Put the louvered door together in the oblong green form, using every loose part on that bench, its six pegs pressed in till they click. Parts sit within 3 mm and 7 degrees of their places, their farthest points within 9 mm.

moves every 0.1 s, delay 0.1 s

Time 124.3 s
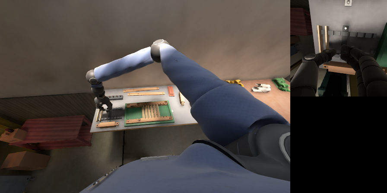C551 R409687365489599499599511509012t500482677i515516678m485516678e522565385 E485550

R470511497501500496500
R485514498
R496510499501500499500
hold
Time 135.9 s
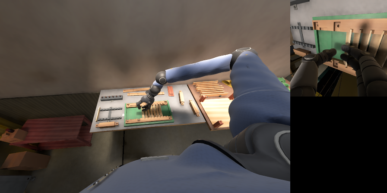C551 R489688369460592497591540507012t500482676i515516678m485516678e627568368 E485550

R444498496501500494500
R443498496501500494500
R443498495501500495500
R443498495501500495500e428499518
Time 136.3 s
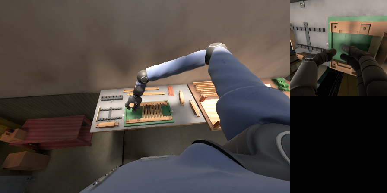C551 R465687368468595498594532508012t500482676i515516678m485516678e597568382 E485550

R444498495501500494500e426495515
R443498495501500494500
R443498496501500494500
R443498495501500494500
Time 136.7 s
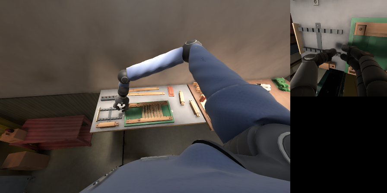C551 R443688366475597498597525508012t500482676i515516678m485516678e567567388 E485550

R443498495502500495500
R443498495502500495500
R444498495501500494500
R443498495501500494500
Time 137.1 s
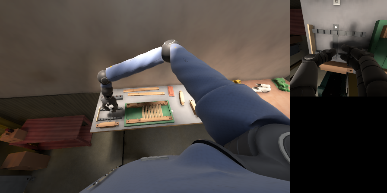C551 R420687365483599499598517509012t500482676i515516678m485516678e537567388 E485550

R443499495501500495500
R446501495501500495500
R452504496501500495500
R467510496502500497500
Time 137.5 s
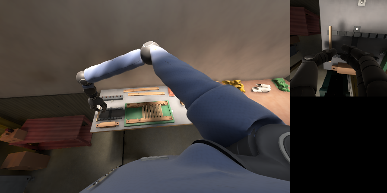C551 R397688364492600499599508509012t500482676i515516678m485516678e508566381 E485550

R482514498502500498500
R495510499
hold
hold
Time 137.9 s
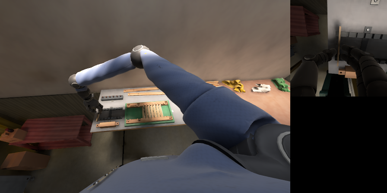C551 R391693364495600501599505509012t500482676i515516678m485516678e496569375 E485550

hold
R500499499
hold
R500502499
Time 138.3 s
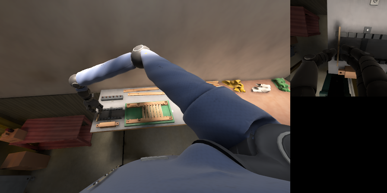C551 R391693364494600501599506509012t500482676i515516678m485516678e496569375 E485550

R500507499
R500510499
R500510499
R500509499
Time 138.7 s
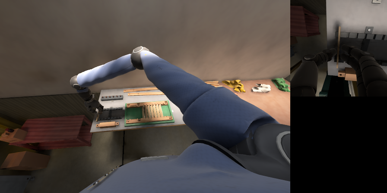C551 R391696364494600501599506509012t500482676i515516678m485516678e495570375 E485550

R500508498
R499506498
R499502499
hold
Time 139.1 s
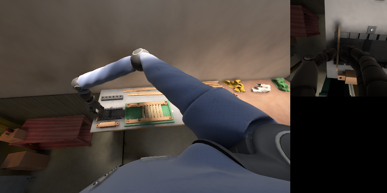C551 R391699363494600501599506509012t500482676i515516678m485516678e495573374 E485550

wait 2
Rt500504500i500495500m500496500
hold
Ri500495500m500496500
Rt500504500i500495500m500496500
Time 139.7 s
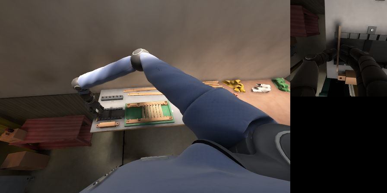C551 R391699364494600501599506509006t500485676i515513678m485514678e495573374 E485550

Rt500499500i500499500m500496500
Rt500501500i500499500m500499500
Rt500509496i500493497m500494497
Rt500519491i500486493m500488494
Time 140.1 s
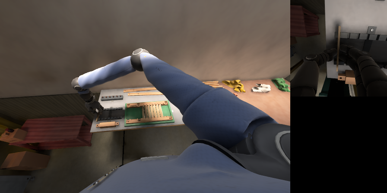C551 R391699364494600501599506509004t500485677i515511679m485511678e495573374 E485550

Rt500524488i500481491m500483492
hold
R500493499m500483492
R500482499
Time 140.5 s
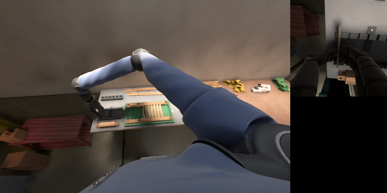C551 R391699364494600501599506509000t500488676i515510678m485510677e495573374 E485550

R505473499499500501500e510484507
R514470499499500502500e521481512
R529475501499500503500
R545485502499500504500
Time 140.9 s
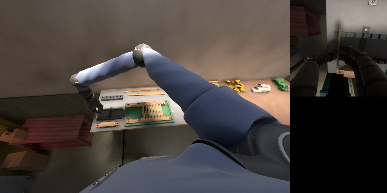C551 R393690364493600501599507509000t500488676i515510678m485510677e500566378 E485550

R556495503499500505500
R559499503499500505500
R559500503499500505500
R558500503498500505500
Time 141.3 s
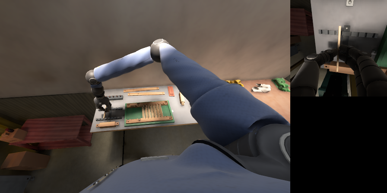C551 R413686365486599500599514509000t500488676i515510678m485510677e525565386 E485550

R557500502498500505500
R557500502499499505500
R558500502499499505500e575503498
R558500502499500505500e576502494
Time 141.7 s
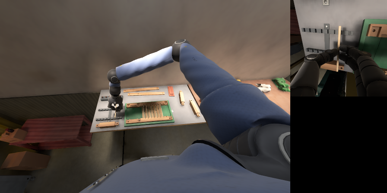C551 R437686366478598499597522509000t500488676i515510678m485510677e555567389 E485550

R558499502498500505500e578500490
R558500502498500506500
R557499503499500506500
R557500502499499505500
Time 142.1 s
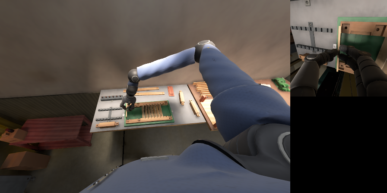C551 R461686367470595497595530508000t500488676i515510678m485510677e587567385 E485550

R557500502499499505500e575500471
R557500502499500505500e573498467
R557499501499500505500e572499462
R557499502498500505500e568498459
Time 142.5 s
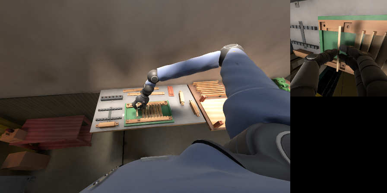C551 R485687369463593496592537509000t500488676i515510678m485510677e618567373 E485550

R557500502498500506500e566496455
R558499503499500506500
R558499502499500505500
R557499502499499505500
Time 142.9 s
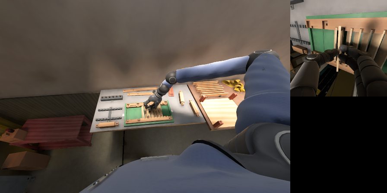C551 R509687370455589495589545508000t500488676i515510678m485510677e645566355 E485550

R557500502499499506500
R557500502499500506500e542491451
R556500502499500505500
R554499502499500505500
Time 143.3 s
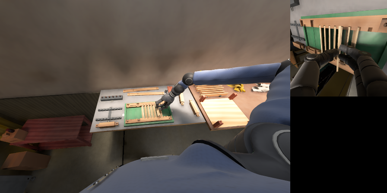C551 R533687372448585493585552508000t500488676i515510678m485510677e664563335 E485550

R543504501499500504500
R528510501
R513511501500500501500
hold
